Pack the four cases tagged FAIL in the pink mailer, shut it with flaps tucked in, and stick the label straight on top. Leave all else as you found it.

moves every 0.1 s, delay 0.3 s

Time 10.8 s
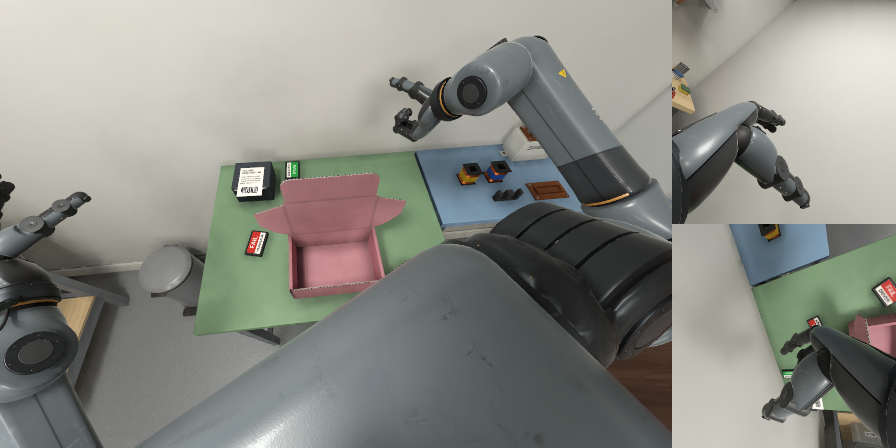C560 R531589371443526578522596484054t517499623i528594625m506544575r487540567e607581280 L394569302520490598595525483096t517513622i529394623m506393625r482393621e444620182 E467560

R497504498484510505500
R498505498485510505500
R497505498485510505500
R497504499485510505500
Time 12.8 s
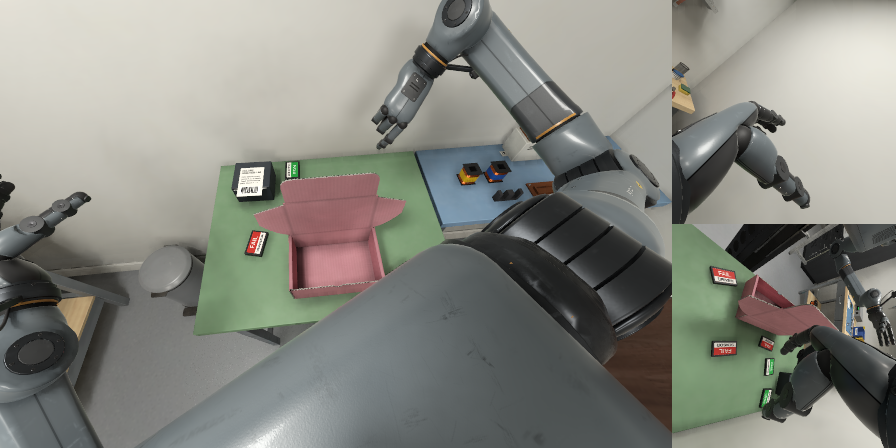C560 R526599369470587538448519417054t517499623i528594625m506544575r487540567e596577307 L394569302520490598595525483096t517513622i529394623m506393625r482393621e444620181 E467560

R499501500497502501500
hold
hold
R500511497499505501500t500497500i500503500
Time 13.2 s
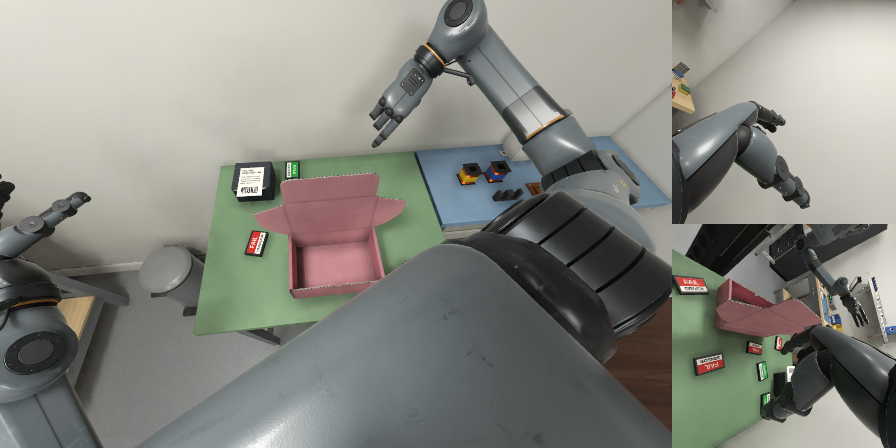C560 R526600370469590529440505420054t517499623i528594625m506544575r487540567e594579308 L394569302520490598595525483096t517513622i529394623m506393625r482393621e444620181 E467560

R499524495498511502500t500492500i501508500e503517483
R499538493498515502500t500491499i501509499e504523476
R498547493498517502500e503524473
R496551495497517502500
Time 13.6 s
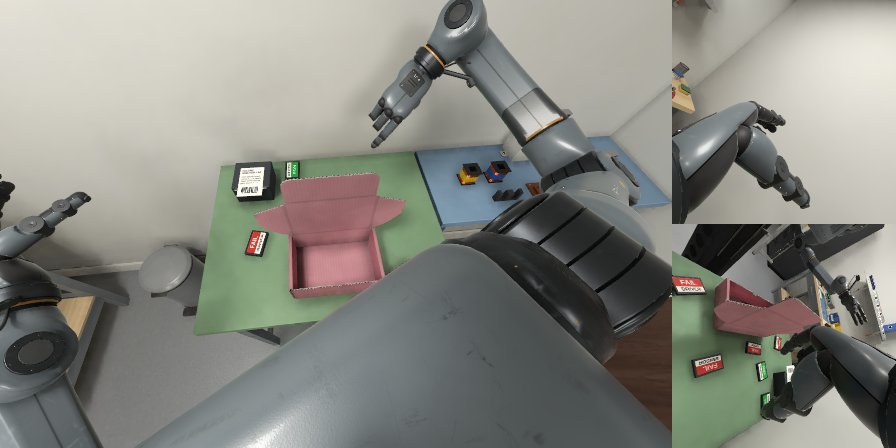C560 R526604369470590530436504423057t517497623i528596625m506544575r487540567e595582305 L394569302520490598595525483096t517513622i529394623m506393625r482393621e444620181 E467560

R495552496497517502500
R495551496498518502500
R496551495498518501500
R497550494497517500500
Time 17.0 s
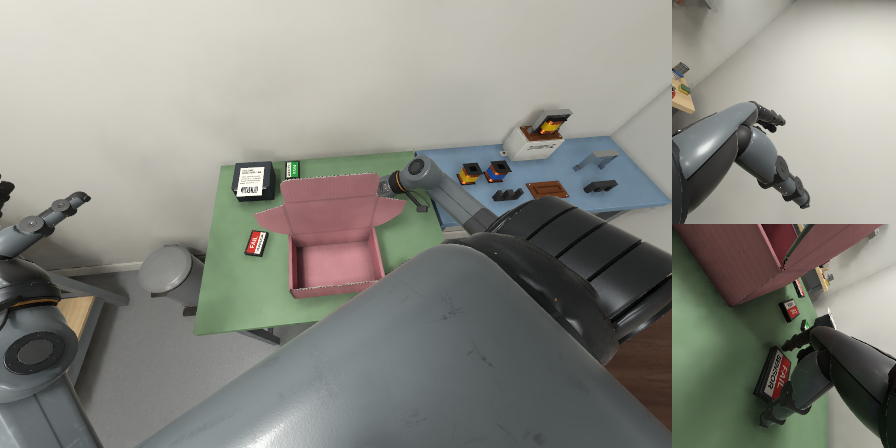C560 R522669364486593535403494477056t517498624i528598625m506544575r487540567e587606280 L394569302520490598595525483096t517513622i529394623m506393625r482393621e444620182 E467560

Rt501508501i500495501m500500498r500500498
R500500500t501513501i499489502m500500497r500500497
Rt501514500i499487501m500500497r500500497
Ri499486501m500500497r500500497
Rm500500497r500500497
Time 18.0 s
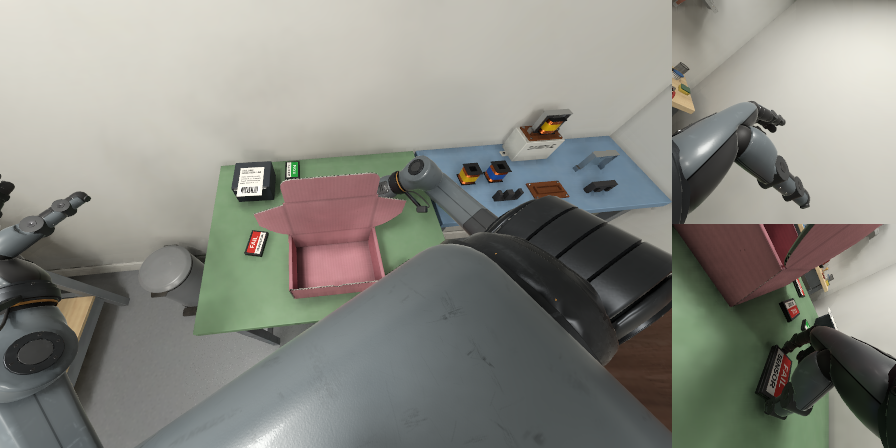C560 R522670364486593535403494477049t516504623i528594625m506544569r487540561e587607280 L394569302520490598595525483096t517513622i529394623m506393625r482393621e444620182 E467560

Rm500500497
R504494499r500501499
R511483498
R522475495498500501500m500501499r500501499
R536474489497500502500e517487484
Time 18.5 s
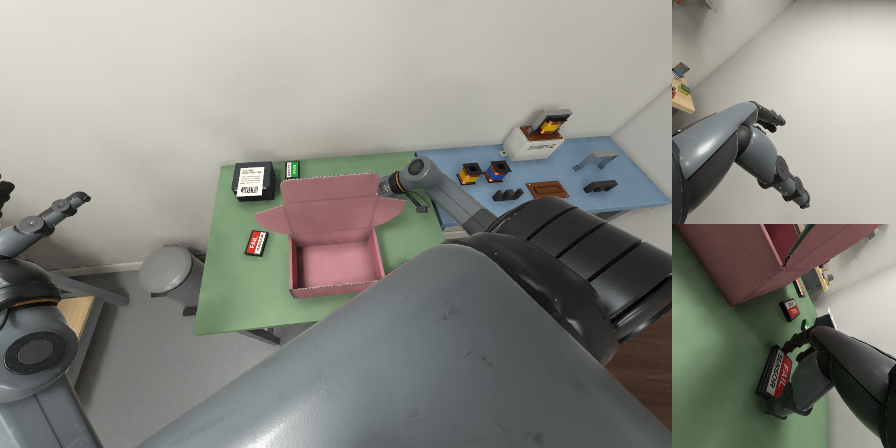C560 R523669363486593534403494477049t516504623i528594625m506544565r487542557e588606280 L394569302520490598595525483096t517513622i529394623m506393625r482393621e444620182 E467560

R545477484496499503500
R548480480496498503500
R546482476496497503500
R541481471496496503500
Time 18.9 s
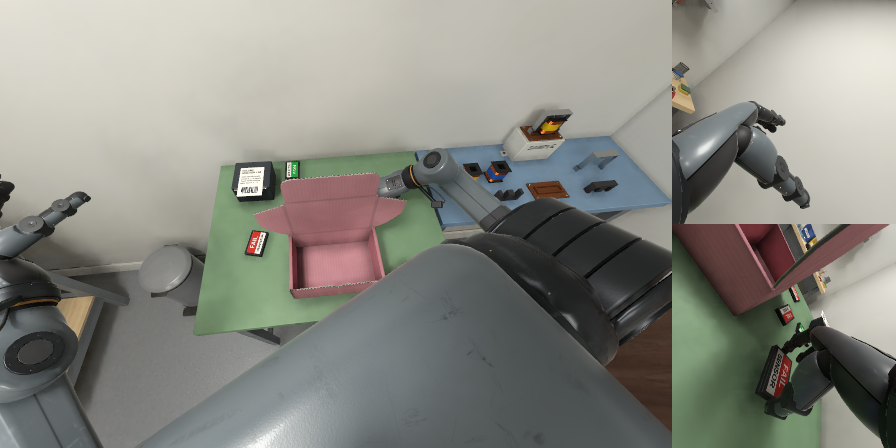C560 R534660360484593532403492477049t516504623i528594625m506545564r486543556e595601274 L394569302520490597595525483096t517513622i529394623m506393625r482393621e444620181 E467560

R533479466497495503500
R524477459497494503500e510484467
R511476455498494503500
R498476454499494503500
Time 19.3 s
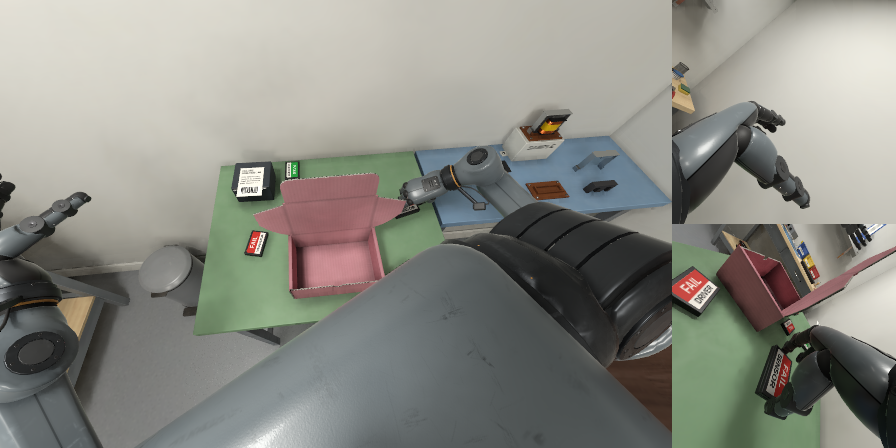C560 R553652348479594526405486473049t516504623i528594625m506545564r486543556e602593262 L394569302520490597595525483096t517513622i529394623m506393625r482393621e444620181 E467560

R483480455t503513500
R469484459500499500500
R459490467501502499500
R452496474501504499500
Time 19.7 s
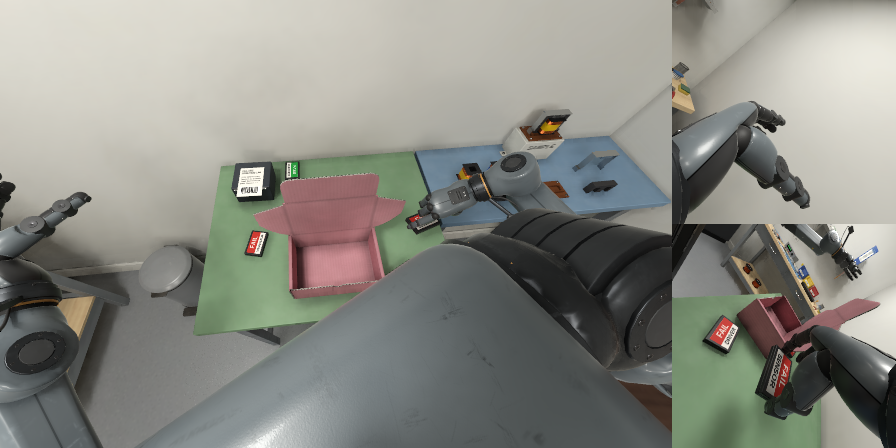C560 R554641327473594523408482465049t516504623i528594625m506545564r486543556e604586246 L394569302520490597595525483096t517513622i529394623m506393625r482393621e444620181 E467560

R449502481502507499500e490506485
R447506486502509498500e489511490
R446510490502510498500e490514498
R445514493502510497500e489519505
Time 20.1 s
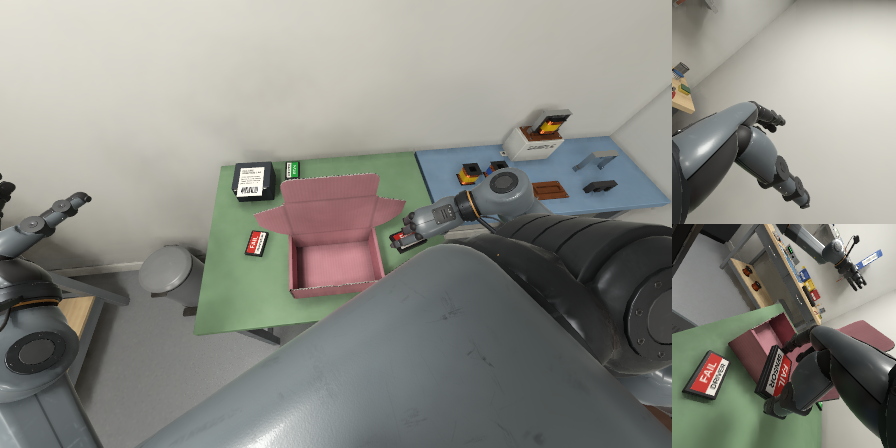C560 R537638317476594525406485469049t517504624i528594625m506545564r486543556e601585236 L394569302520490598595525483096t517513622i529394623m506393625r482393621e444620182 E467560

R448519495503510497500e484525507
R449524497503510498500e478530506
R454528498502510498500
R459533498502509498500
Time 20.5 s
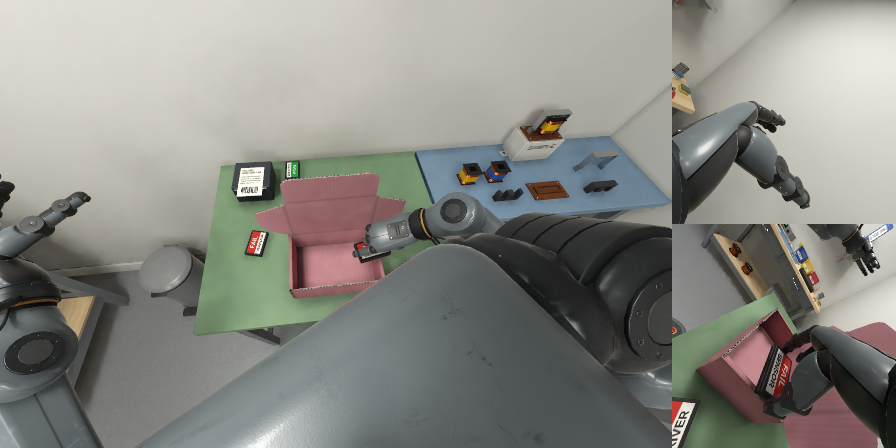C560 R512644313486594532402490485049t517504624i528594625m506545564r486543556e596593237 L394569302520490598595525483096t517513622i529394623m506393625r482393621e444620182 E467560

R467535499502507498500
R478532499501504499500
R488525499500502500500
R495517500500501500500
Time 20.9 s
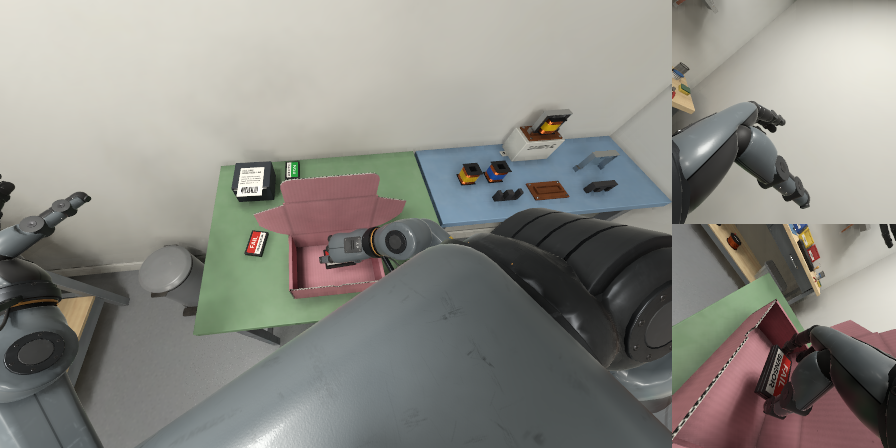C560 R495657313493593537400494498049t517504624i528594625m506545564r486543556e584605237 L394569302520490598595525483096t517513622i529394623m506393625r482393621e444620182 E467560

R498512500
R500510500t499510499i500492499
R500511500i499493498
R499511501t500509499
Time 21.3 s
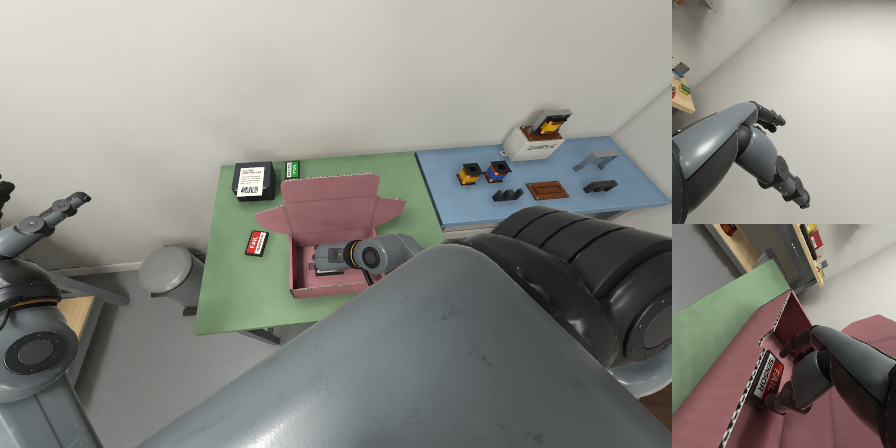C560 R492665313495593537400494500033t519515624i527583626m506545564r486543556e580607237 L394569302520490598595525483096t517513622i529394623m506393625r482393621e444620182 E467560

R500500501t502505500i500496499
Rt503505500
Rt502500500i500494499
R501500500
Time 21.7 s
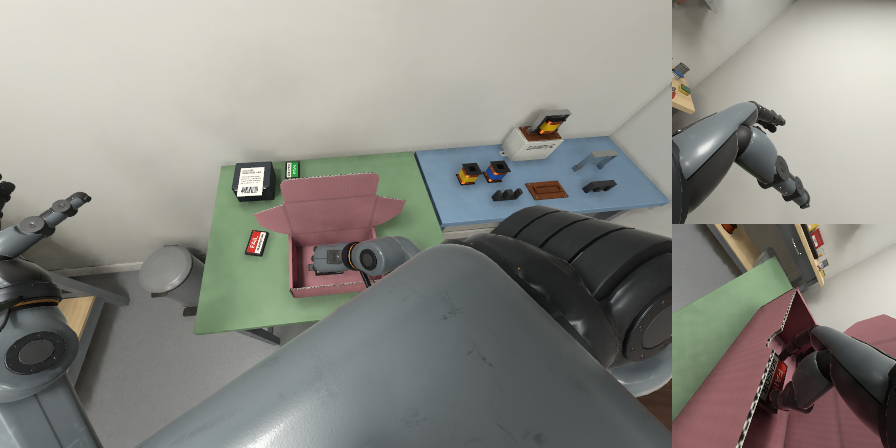C560 R491666313495593537400495500025t515520623i526579625m506545564r486543556e579608238 L394569302520490597595525483096t517513622i529394623m506393625r482393621e444620182 E467560

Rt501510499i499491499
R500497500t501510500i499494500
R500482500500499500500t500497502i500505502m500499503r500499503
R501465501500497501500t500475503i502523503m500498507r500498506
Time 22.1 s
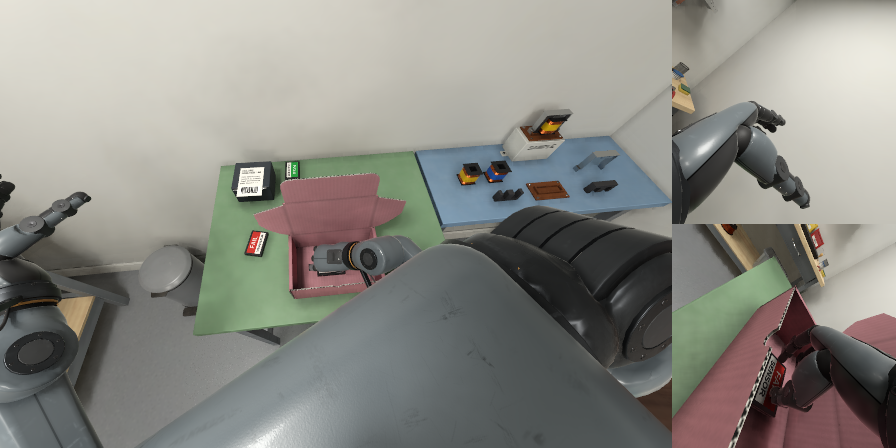C560 R491665313495593537400494500020t517522623i526573624m506545564r486543556e579608237 L394569302520490597595525483096t517513622i529394623m506393625r482393621e444620182 E467560

R502453500500493502500t500467501i502528501m500500508r500497507e512495508
R502447500500490502500t500470497i502521498m500500506r500498507e515496516
R501443501501488503500t500483497i501512497m500500505r500500505e514499522
R501444502500486503500
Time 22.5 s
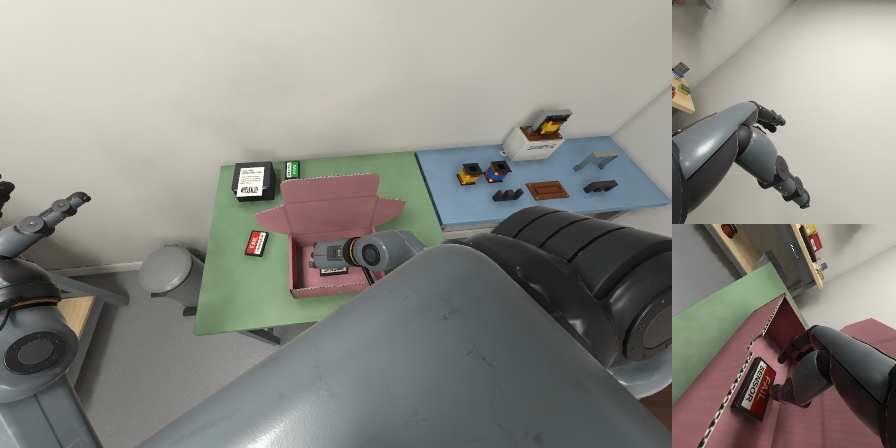C560 R492655312492593537400493497036t517512626i527587627m506543569r487541561e582606238 L394569302520490598595525483096t517513622i529394623m506393625r482393621e444620181 E467560

R501443503500484503500
R502443504500483504500
R501444504500482504500
R500445505499481504500
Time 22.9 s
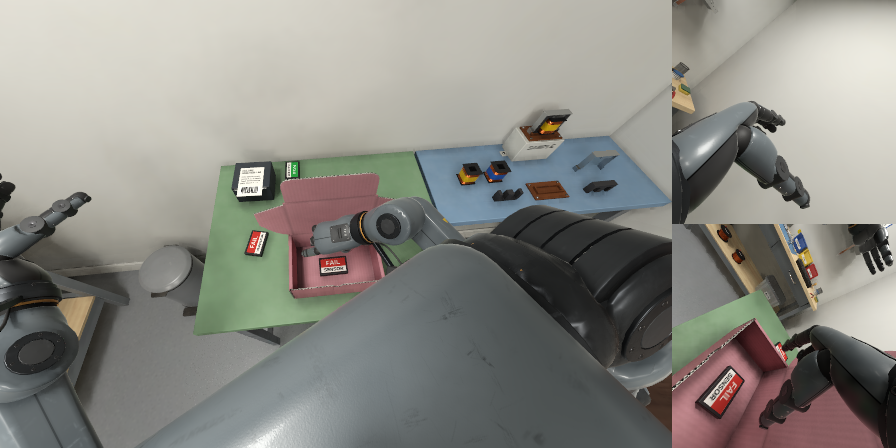C560 R492631312482592535403490477067t517489623i529603624m506543575r487540567e587607250 L394569302520490598595525483096t517513622i529394623m506393625r482393621e444620182 E467560

R500448506499481503500
R499451508499481503500
R498454508499481503500
R497456509500481503500
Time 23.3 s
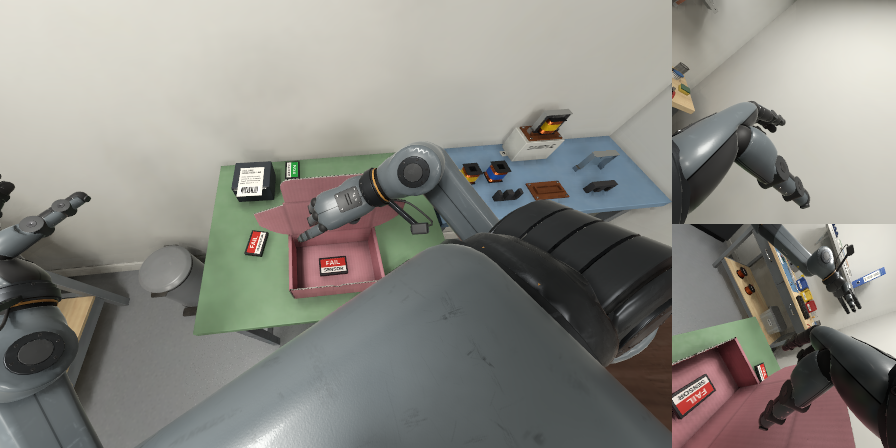C560 R492608313468590528414484452068t517489622i529604624m506543575r487540567e586609272 L394569302520490597595525483096t517513622i529394623m506393625r482393621e444620182 E467560

R496459510500481503500
R495462511499481502500
R493466513499481501500e484475550
R492470515499481501500e487470546
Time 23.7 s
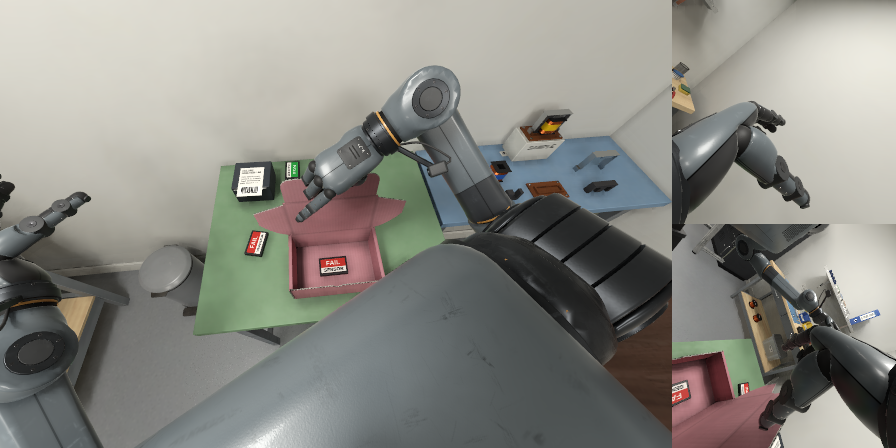C560 R491589316457589518431481430068t517489622i529604624m506543575r487540567e579606297 L394569302520490598595525483096t517513622i529394623m506393625r482393621e444620182 E467560

R491474516499480501500e490466541
R491479517499481500500e492463537
R490483519500481500500e492461533
R489488519500481500500e489462529
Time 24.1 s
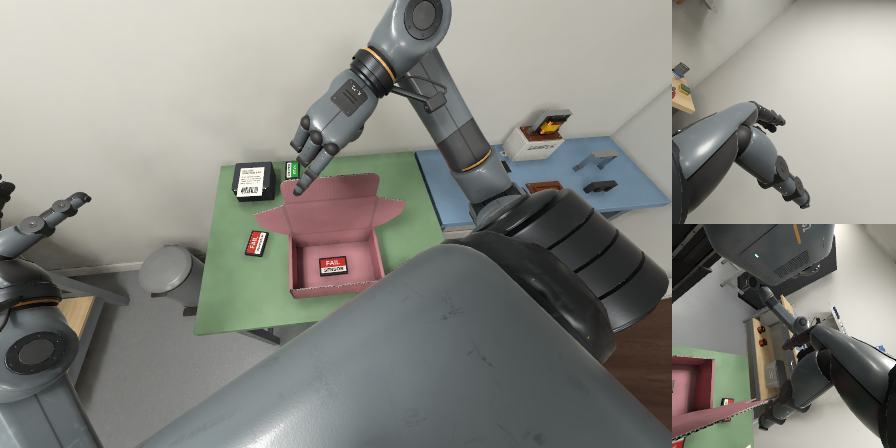C560 R489575321453588503455479413068t517489622i529604624m506543575r487540567e573594317 L394569302520490598595525483096t517513622i529394623m506393625r482393621e444620181 E467560

R488493519500481499500e485466525
R488498520500481499500e482469522
R488504520501481499500e480472519
R489509519501481498500e479475516
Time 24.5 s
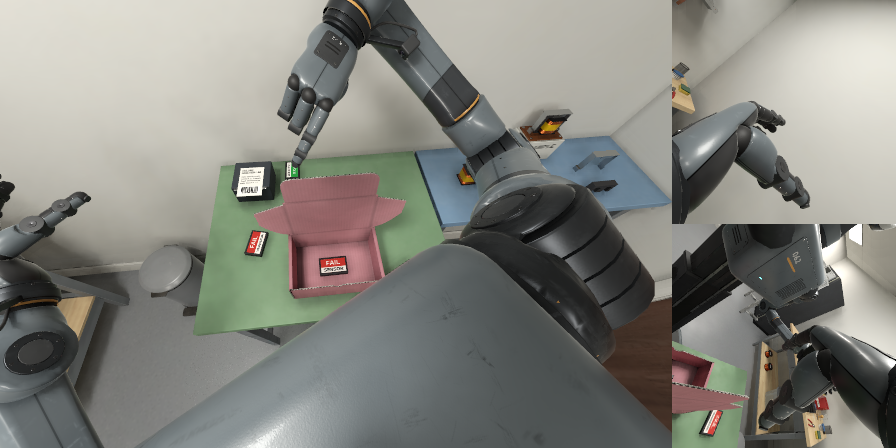C560 R484568328455589489482479404068t517489622i529604624m506543575r487540567e568578330 L394569302520490598595525483096t517513622i529394623m506393625r482393621e444620182 E467560

R490514517501482498500e478480513
R490518516501482499500e478481511
R491522515502481499500e480481509
R492525513502481499500e483472509
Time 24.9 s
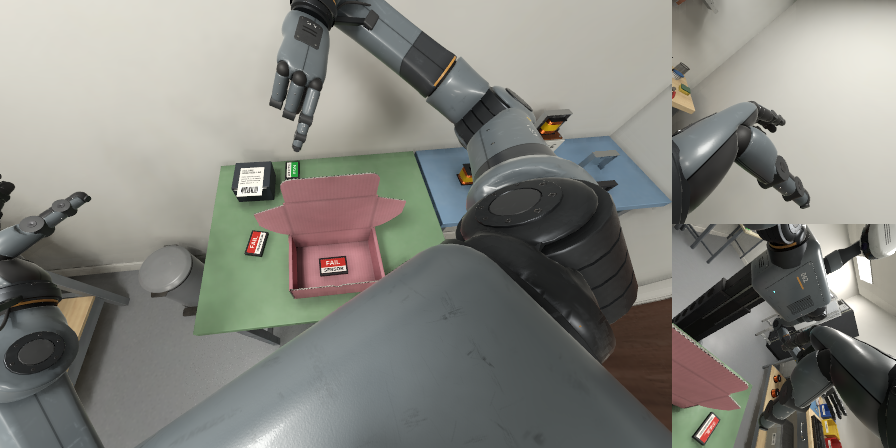C560 R479571336462590477510479403068t517489622i529604624m506543575r487540567e559567337 L394569302520490598595525483096t517513622i529394623m506393625r482393621e444620181 E467560

R494529511502481500500e485467508
R496532510502481501500e484468506
R498536508502481501500e482475504
R499538506503482501500e480486503 Le499499499
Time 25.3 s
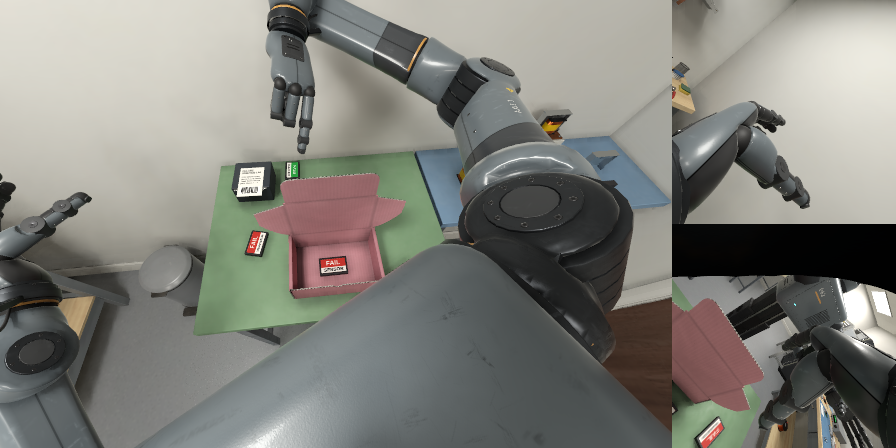C560 R476581342471590468536480409068t517489622i529604624m506543575r487540567e551556341 L394569302520490598595525483096t517513622i529394623m506393625r482393621e444620182 E467560

R500540504503481501500e481495501
R500543503502481501500e478499501
R501544501502481501500e478499501
R502544500503481502500e479497501
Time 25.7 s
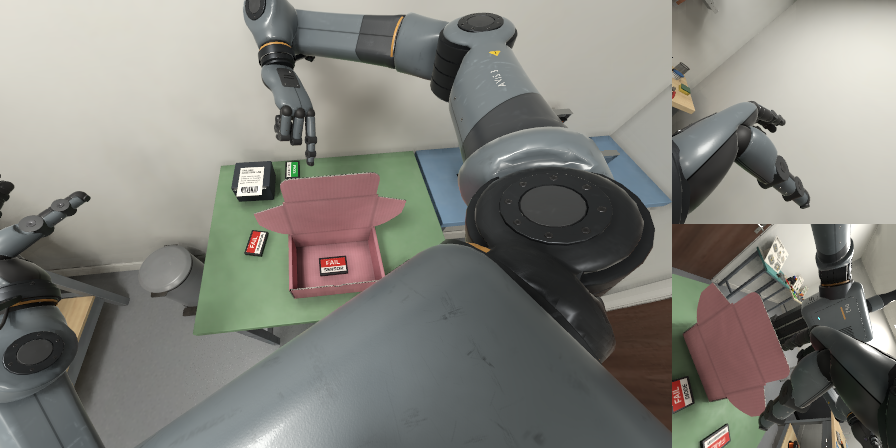C560 R476599346481591463564483425068t517489622i529604624m506543575r487540567e542550343 L394569302520490598595525483096t517513622i529394623m506393625r482393621e444620182 E467560

R503545500503481503500e480497500
R503546499502481503500e479504499
R504549498502480502500
R505551497503481502500
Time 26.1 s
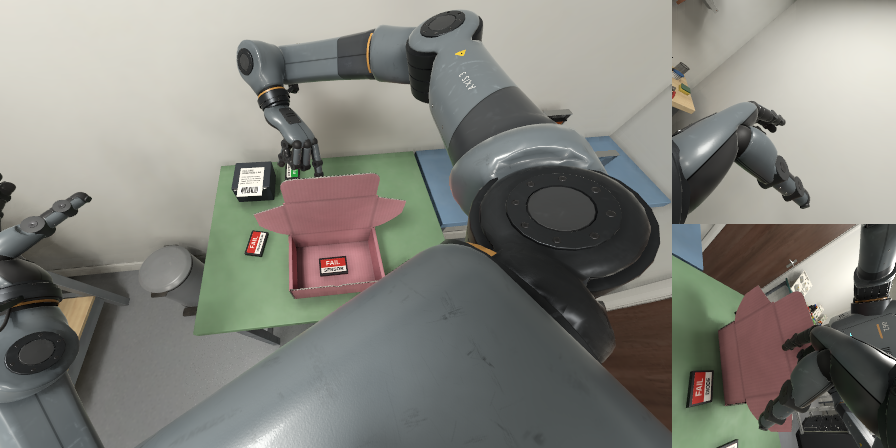C560 R477616346488591461581486443068t517489622i529604624m506543575r487540567e533549343 L394569302520490598595525483096t517513622i529394623m506393625r482393621e444620182 E467560

R505553497503481503500
R505551496502482503500
R506547496502485503500
R504538497502489502500
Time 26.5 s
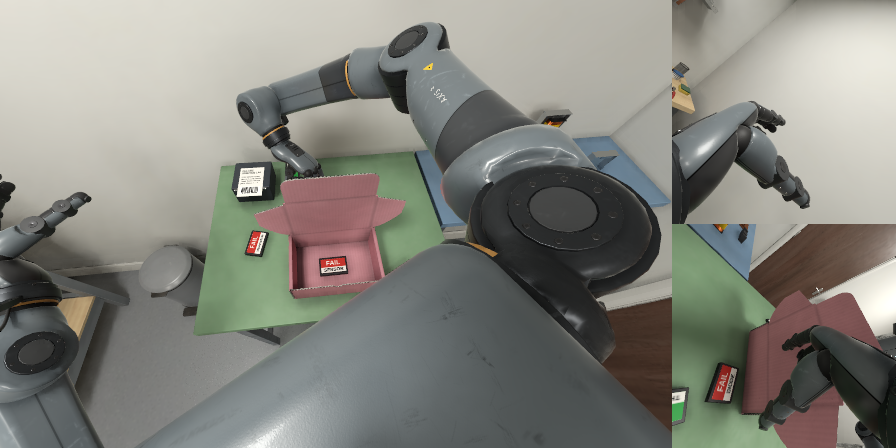C560 R479638345496592461594490468068t517489622i529604624m506543575r487540567e526556341 L394569302520490598595525483096t517513622i529394623m506393625r482393621e444620181 E467560

R502521498501494501500
hold
hold
hold
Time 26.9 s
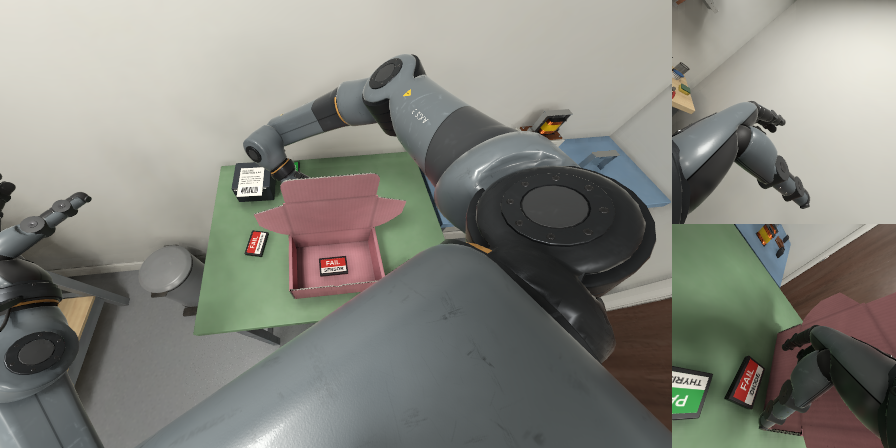C560 R481657343501593462599494488068t517489622i529604624m506543575r487540567e522564339 L394569302520490598595525483096t517513622i529394623m506393625r482393621e444620181 E467560

hold
hold
hold
R500499500
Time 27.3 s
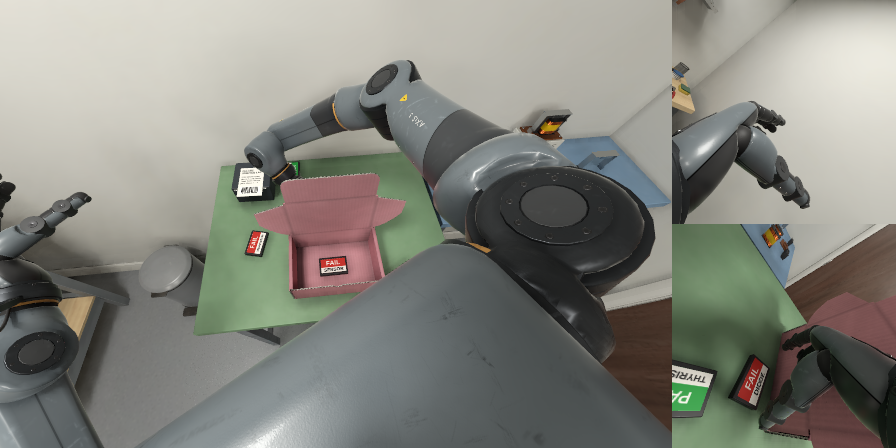C560 R481657343501593463599494488068t517489622i529604624m506543575r487540567e522563339 L394569302520490598595525483096t517513622i529394623m506393625r482393621e444620181 E467560

hold
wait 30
R499512498500499500500
R498524497t500498499i500502499
R498526498500499500500
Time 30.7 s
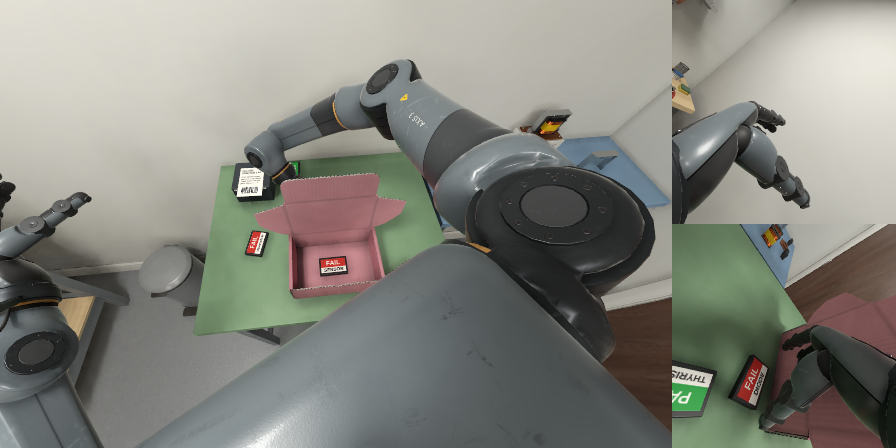C560 R481657344501593463599495488068t517489622i529604624m506543575r487540567e522563339 L394569302520490598595525483096t517513622i529394623m506393625r482393621e444620181 E467560

R499522499i500501500
R500519499t500499500
R501516500
R500509501
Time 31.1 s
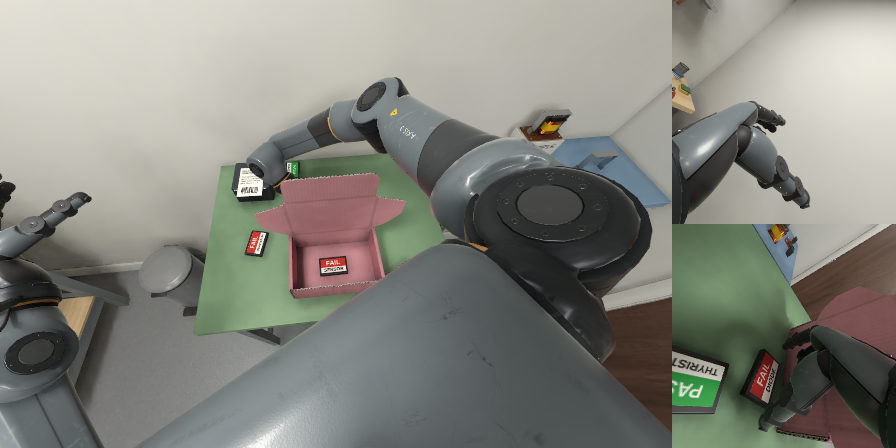C560 R480666343501593462599494489070t517487622i529606623m506543575r487540567e518570336 L394569302520490598595525483096t517513622i529394623m506393625r482393621e444620181 E467560

hold
R500500500
hold
Rt500503501i500498501
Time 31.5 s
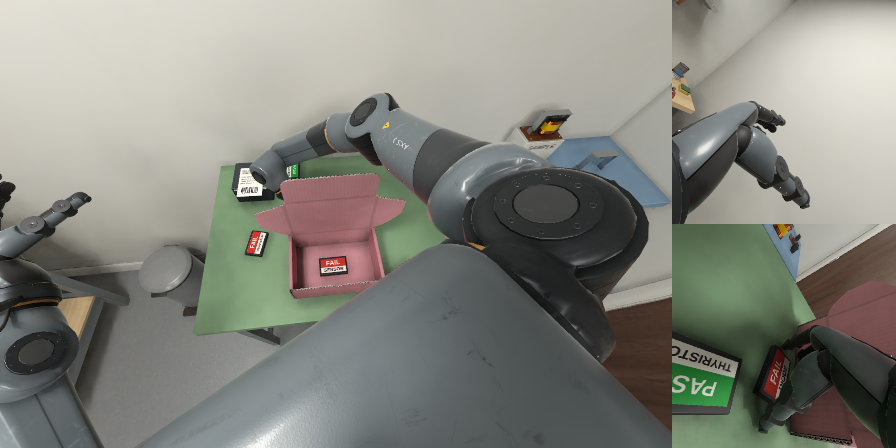C560 R480671342501593462599495489071t517487622i529605624m506543575r487540567e516573335 L394569302520490598595525483096t517513622i529394623m506393625r482393621e444620181 E467560

Rt500508502i499492501
R500501500t500511502i499489501
Rt500510501i499488500
R500501500t500511500i499489500
R500501500t500510500i500495500
